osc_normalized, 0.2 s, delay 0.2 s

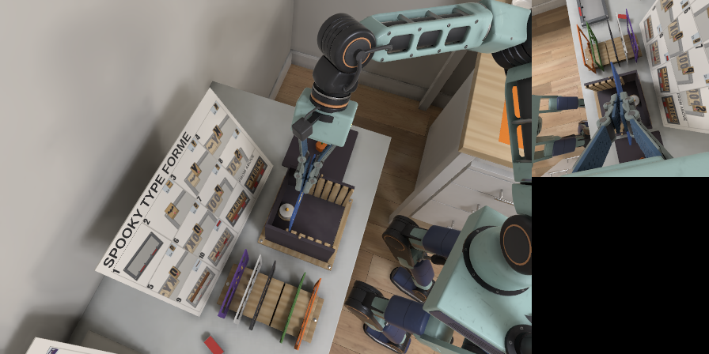R 449 138 232, -11 42 -90, 97 25 0, 2. Base. Camera 343 408 892, 24 -32 -91, -82 -58 -1

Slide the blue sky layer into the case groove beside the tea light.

[0.002, -0.013, -0.066, 0.027, 0.005, 0.001, 1.00, 0.000, 0.000, 0.000]
